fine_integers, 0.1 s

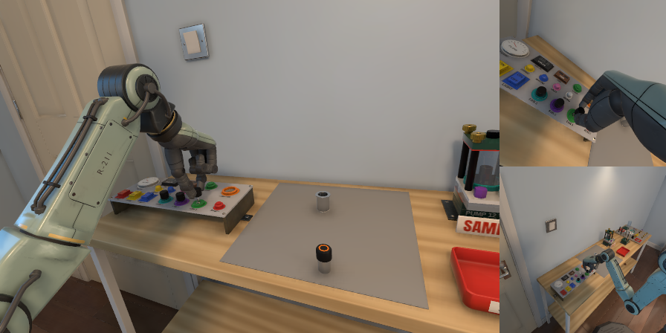R 482 172 92, 0 0 -100, 91 42 0, 5, tips 20 40 148, 21 74 149, 9 54 76, -13 51 68. Camera 244 -345 333, 57 74 -35, 76 -64 -12
48222,17160,9159,16905,26464,3,468,1974,4036,14814,2096,7442,14936,858,5386,7618,-1343,5147,6767

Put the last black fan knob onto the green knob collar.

48059,17185,8901,16948,26531,-57,0,2125,4919,14538,2185,6644,14716,855,5303,7671,-1338,5063,6816
